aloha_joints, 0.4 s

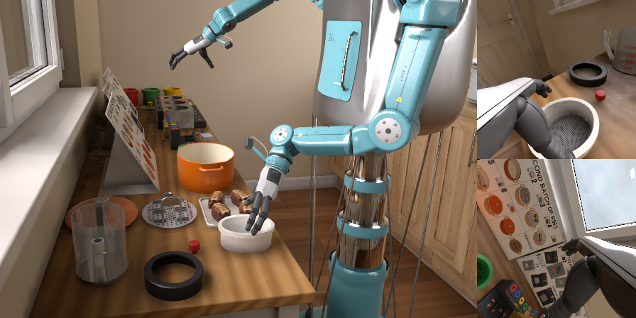R joints 6 103 -33 97 51 -26 25, 412 -640 1078, 4 -49 -87, 100 8 0, 96, tips 15 -29 113, 21 122 114, 4 123 115. L joints 5 -1 -48 77 -43 -87 142, 373 98 794, 45 -9 -89, -18 -98 1, 96, tips 15 28 114, 21 -121 114, 4 -121 116. Torso joints 437. Base. Camera 630 1091 1269, -22 -93 -30, -97 22 2
[0.094, -0.022, -0.833, 1.347, -0.756, -1.511, 2.478, 1.00, 0.015, 0.028, 0.114, 0.021, -0.121, 0.114, 0.004, -0.121, 0.116, 0.105, 1.795, -0.574, 1.692, 0.884, -0.458, 0.432, 1.00, 0.015, -0.029, 0.113, 0.021, 0.122, 0.114, 0.004, 0.123, 0.115, 0.437, 0.000, 0.000, 0.000]

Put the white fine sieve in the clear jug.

[0.136, -0.022, -0.884, 1.231, -0.726, -1.476, 2.568, 1.00, 0.015, 0.025, 0.115, 0.021, -0.113, 0.120, 0.004, -0.112, 0.122, 0.105, 1.795, -0.573, 1.692, 0.884, -0.458, 0.431, 1.00, 0.015, -0.029, 0.113, 0.021, 0.123, 0.114, 0.004, 0.122, 0.115, 0.437, 0.000, 0.000, 0.000]
